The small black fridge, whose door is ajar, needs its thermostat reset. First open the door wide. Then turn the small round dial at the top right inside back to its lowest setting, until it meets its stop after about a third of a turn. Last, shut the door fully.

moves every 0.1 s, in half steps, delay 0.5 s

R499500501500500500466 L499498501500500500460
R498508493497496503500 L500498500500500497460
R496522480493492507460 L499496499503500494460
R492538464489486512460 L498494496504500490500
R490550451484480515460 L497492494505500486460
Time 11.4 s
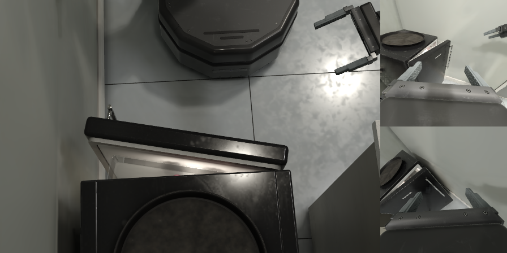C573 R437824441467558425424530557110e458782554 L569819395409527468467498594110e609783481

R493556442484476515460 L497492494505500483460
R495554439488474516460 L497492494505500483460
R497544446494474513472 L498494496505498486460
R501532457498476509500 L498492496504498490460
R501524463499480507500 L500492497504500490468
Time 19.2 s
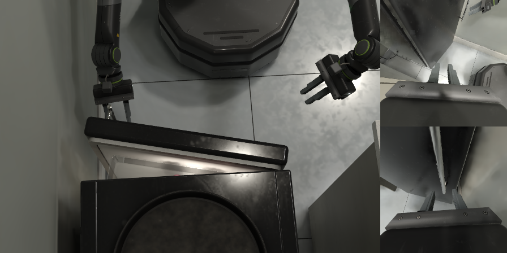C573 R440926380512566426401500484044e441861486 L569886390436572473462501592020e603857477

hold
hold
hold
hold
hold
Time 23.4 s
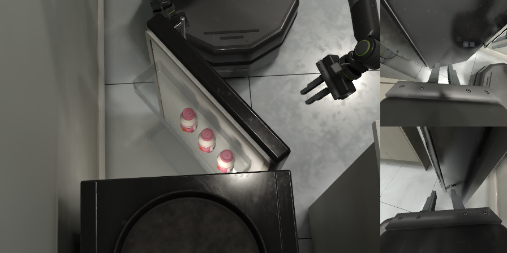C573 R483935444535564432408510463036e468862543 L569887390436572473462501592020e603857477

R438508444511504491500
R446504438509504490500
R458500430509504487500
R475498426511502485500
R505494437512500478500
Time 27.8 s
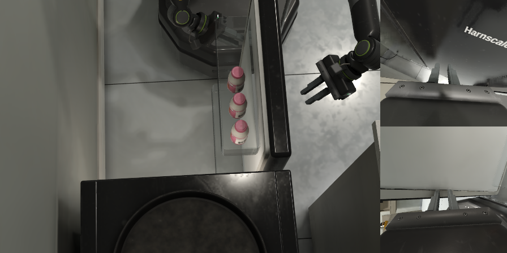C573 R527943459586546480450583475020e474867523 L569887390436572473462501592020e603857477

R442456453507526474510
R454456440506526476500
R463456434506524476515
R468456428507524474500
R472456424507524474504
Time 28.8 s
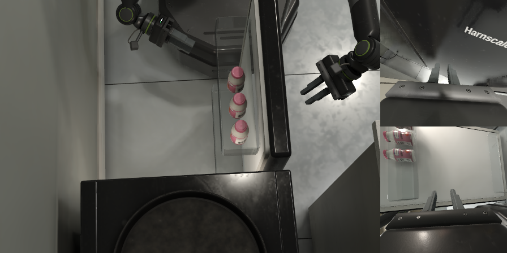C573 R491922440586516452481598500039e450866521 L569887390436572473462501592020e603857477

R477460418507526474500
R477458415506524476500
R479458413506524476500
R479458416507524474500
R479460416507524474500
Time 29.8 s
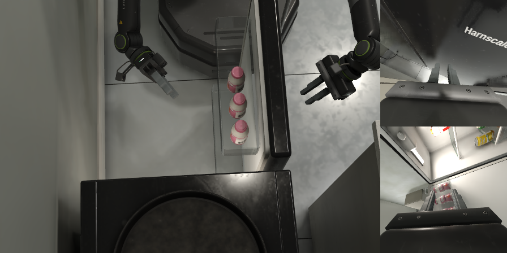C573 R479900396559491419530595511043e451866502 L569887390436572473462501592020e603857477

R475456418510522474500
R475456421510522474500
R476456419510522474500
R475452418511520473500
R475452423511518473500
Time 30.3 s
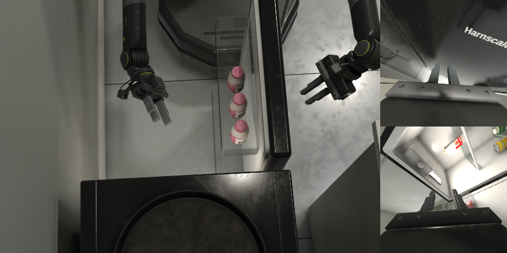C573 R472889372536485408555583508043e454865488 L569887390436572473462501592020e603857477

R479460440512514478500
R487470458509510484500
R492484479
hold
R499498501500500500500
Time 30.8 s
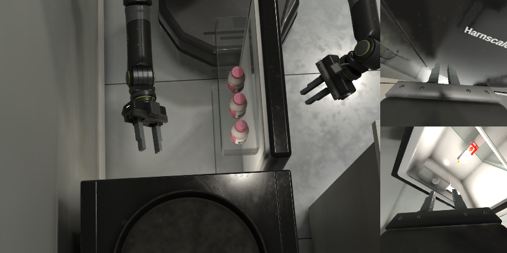C573 R465877349514488402576565503043e456860472 L569887390436572473462501592020e603857477

R500496503
hold
R500498500
R501498487504500501500
R503496470509500502500
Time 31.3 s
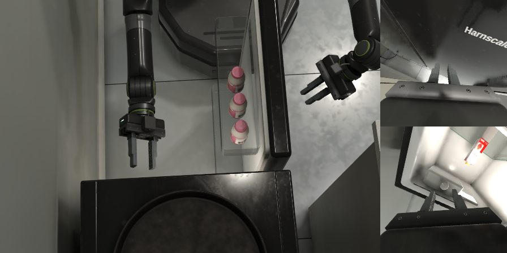C573 R462871338505493400583555501043e457855464 L569887390436572473462501592020e603857477

R504496460509502502500
R503496457506502503500
R504496460504500501500
R501496466503500500484
R500498479
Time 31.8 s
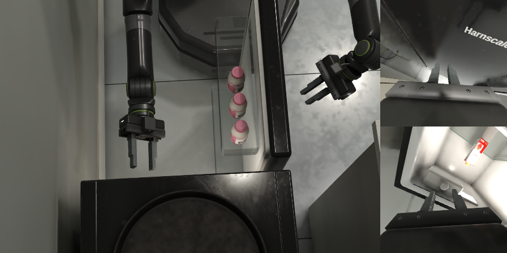C573 R462871336505495400583555502043e457853460 L569887390436572473462501592020e603857477

R501498487
hold
hold
R500494500
hold
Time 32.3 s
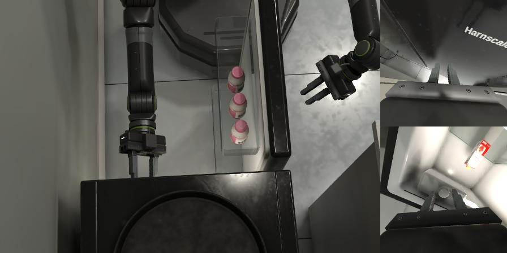C573 R463871325505500400583556504043e459845449 L569887390436572473462501592020e603857477

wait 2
R500494500499500531500
R500494500496500564500
R501494499496500580500
R501494499495500587500
R501496499496500591500
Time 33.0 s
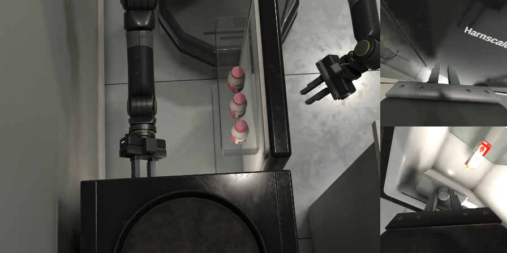C573 R463871324504500400583556504029e460843447 L569887390436572473462501592020e603857477

R501496499496500591500
R501496499496500591500
R501496499496500591500
R501498499496500591500
R501498499496500591500
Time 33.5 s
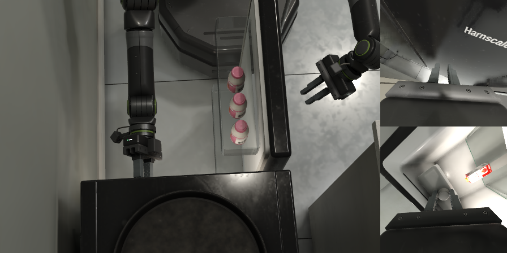C573 R463871324504500400540592502029e460843446 L569886390436572473462501592020e603857477

R501498499496500591500
R501498499498500589500
R500498500497500578500
R500500500498500565500
R500500500498500550500
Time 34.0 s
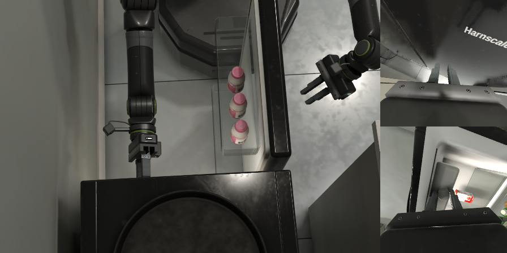C573 R463871324505500400457590498029e460843446 L569886390436572473462501592020e603857477

R500500500499500537500
hold
R500498500500500506500
hold
hold
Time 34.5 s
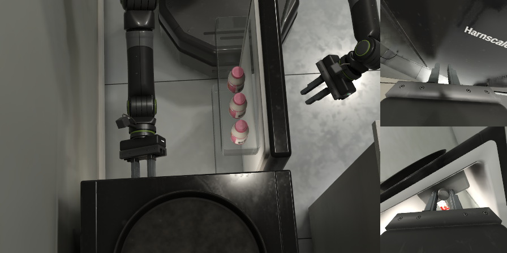C573 R463871324505500400405531496030e460843446 L569887390436572473462501592020e603857477

R499498501501500501512
R499498504
hold
R498498509499500501500
R499494528494502500500
R498494552490500499513
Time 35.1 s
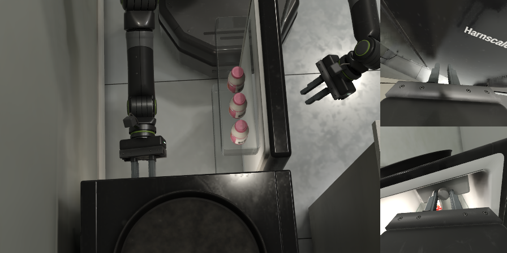C573 R463871324505500400402519495029e460843446 L569887390436572473462501592020e603857477

R491506578492496500500
R484516593494494503530
R477528597497490503500
R475536593500488506540
R474540592505488507528
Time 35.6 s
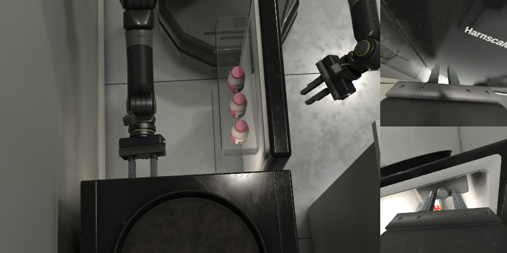C573 R463871326504499400402519495041e459846450 L569887390436572473462501592020e603857477

R471540592509488508500 L497498500
R471540592512488508500 L479498500
R472538593512488508500 L460498499
R474536595513490509500 L445498499
R474534595516490509500 L438500498
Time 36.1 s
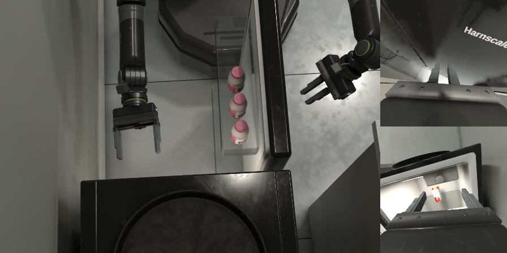C573 R458877350511496401402516488097e452860475 L569887390436572473462501592020e603857477

R474532595516492509500 L448498498499500501500
R475530596516492509500 L459498501
R477526597519494509500 L462498503500500503500
R475526599520494510500 L452498502
R474526600522496512500 L446498500
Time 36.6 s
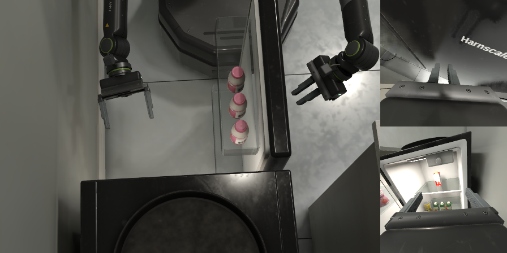C573 R450889378522510403403509479110e439864504 L559887389436572473462501592020e594859476

R474526600522496512500 L443498497500500503500
R474524600522498512500 L440498495502500504500
R477522597523498510500 L440498492502500504500
R481516580519500509500 L438498488499498504500
R486512557513500506500 L438498482
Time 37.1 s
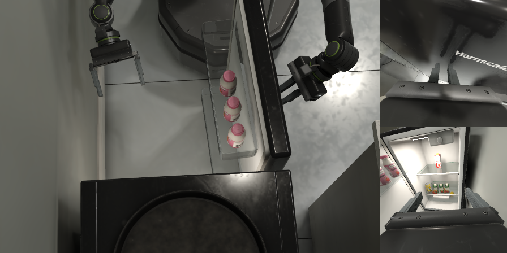C573 R442898405526530408404504474110e430858528 L547887389435571473462500592019e585859476

R493506529 L439498478500498503500
R498502509501500501500 L441498473500496506500
L443498470499496507500
L447498466499496507500
L450498463499494507500
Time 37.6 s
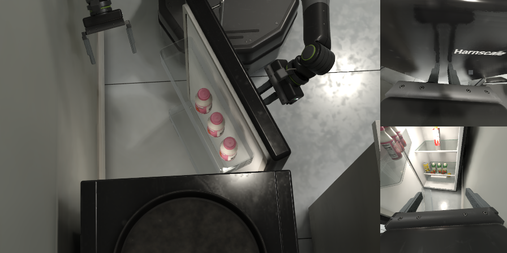C573 R436903430523550416404500473110e424849545 L532887386434570472461500592020e573857473

L454498458498490509500
L457496455496488510500
L461496451495486512500
L466498448494482513500
L470498446492480512500
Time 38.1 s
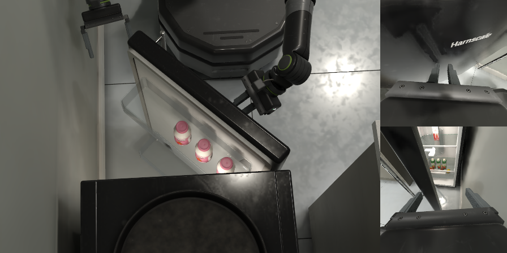C573 R435904432523552417404499473110e424849545 L518887378433568470457498590020e567852467

L476496449491478510500
L482496454492478509500
L489496461493480507500
L493496466493482505500
L496498475494486503500
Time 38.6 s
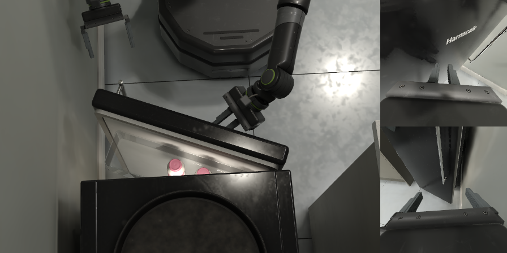C573 R435904432523552417404499473110e424849545 L506887364431559458445496584019e562843456

L500498482496490502500
L504498493497494500500
hold
L504496498
hold
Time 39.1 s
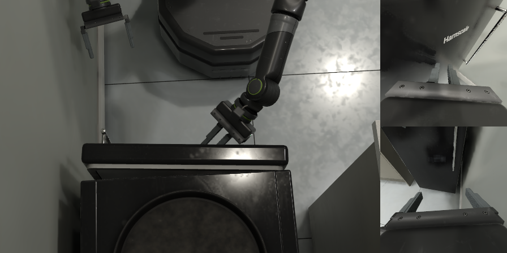C573 R435904432523551417404499473110e424849545 L502886352437551442431497573020e559835449

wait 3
R503498500
hold
hold
R501498501
hold
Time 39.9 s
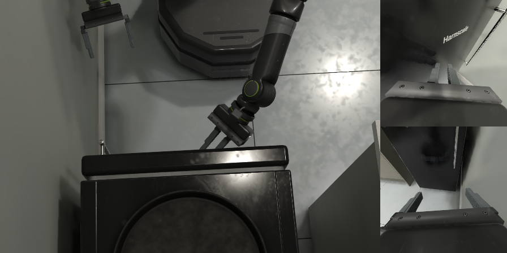C573 R435904432523551417404499473110e424849545 L501887350438550439429498570019e559834449

L508494510503504503504
L514492529507510507500
L520490558510518509540
L527484584513524512540
L532484596516524512540
R501498501 L532486602515524511540
L529488591512520511540
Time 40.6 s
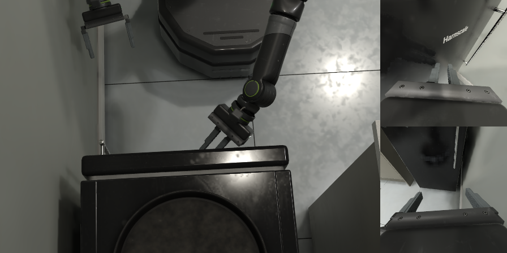C573 R436904432523552417404500473110e424849545 L502886351437550440430497571020e559835449

L523488570509516508540
L515492543506510505539
L507496519
L502498507501502501500
hold
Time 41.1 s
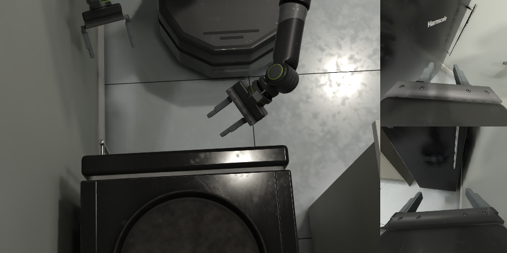C573 R436904432523551417404499473110e424849546 L510883375422550462447480583064e566854469

hold
hold
hold
L503498500
hold
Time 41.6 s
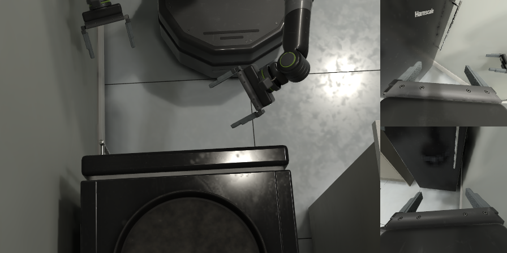C573 R436904432523552417404499473110e424849545 L512881382418548469453475584110e568856472

hold
hold
hold
hold
hold
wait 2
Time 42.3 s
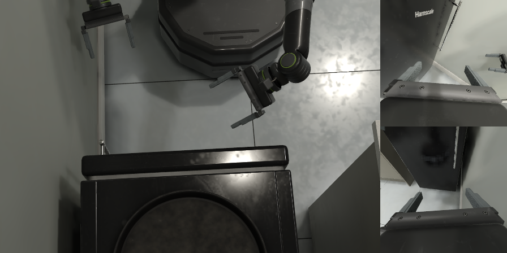C573 R436904432523552417404499473110e424849545 L512881382418548469453475585110e568856472

hold
hold
hold
hold
hold
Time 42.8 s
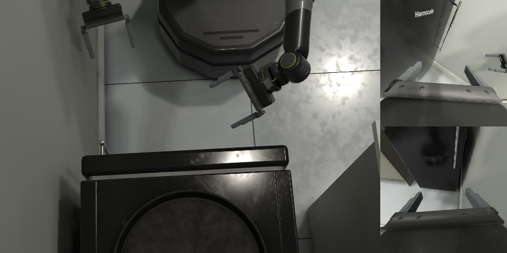C573 R436904432523552417404499473110e424849545 L512881382418548469453475585110e568856472

done
